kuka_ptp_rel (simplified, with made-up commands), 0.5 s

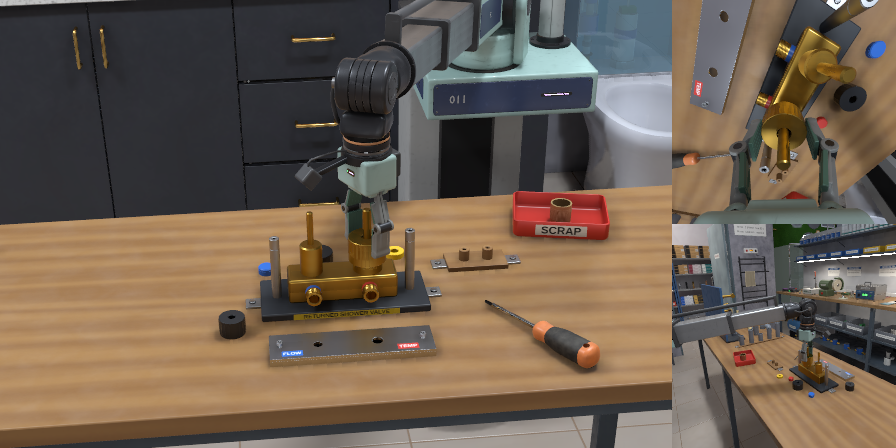R joints 23 98 197 197 0 -98 -141, 831 -327 97, 0 0 -100, -88 -48 1, 53. Torso joints 503. Base. Camera 2130 -461 798, -89 6 -46, 8 100 -2

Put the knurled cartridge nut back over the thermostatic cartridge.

PTP_REL {A1 0.01, A2 -0.01, A3 0.0, A4 0.0, A5 0.02, A6 0.13, A7 56.90}
GRIP(45.1)
